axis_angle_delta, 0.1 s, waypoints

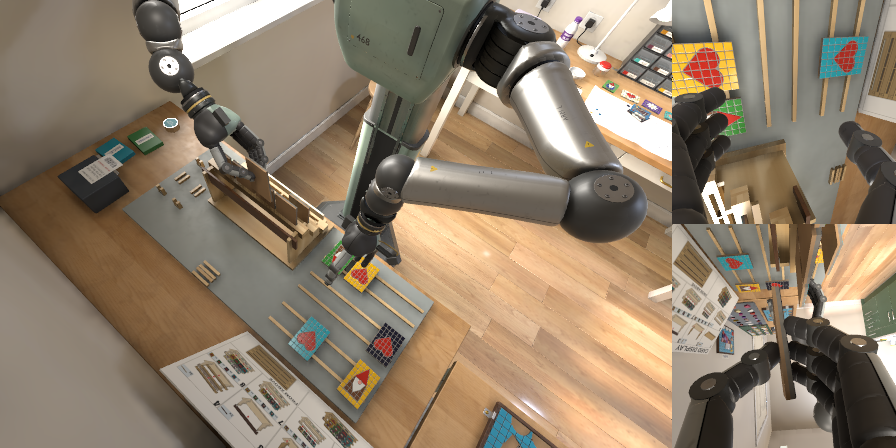R 492 -66 1178, 0 80 -61, -100 1 1, 1, tips 0 -10 144, 23 8 146, 0 8 146, -23 8 146. L 474 192 1016, 33 -2 -94, 94 -12 33, 95, tips 0 57 145, 23 -55 147, 0 -56 147, -23 -56 147. Base. Camera 776 296 1742, -45 -23 -86, -60 79 11

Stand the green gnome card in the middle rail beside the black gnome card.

right position: -5.9 -2.2 -1.6; rotation: -0.14 -0.98 0.11 11.2; gripper: 0.0; thumb: 0.0 2.6 -1.5; index: 0.0 -1.5 -0.7; middle: 0.0 -1.4 -0.7; ring: 0.0 -1.5 -0.7
left position: -4.1 -1.9 -5.6; rotation: 0.03 0.96 0.27 12.1; gripper: 9.6; index: 0.0 -0.1 0.0; middle: 0.0 -0.1 0.0; ring: 0.0 -0.1 0.0
base: 0.0 0.0 0.0
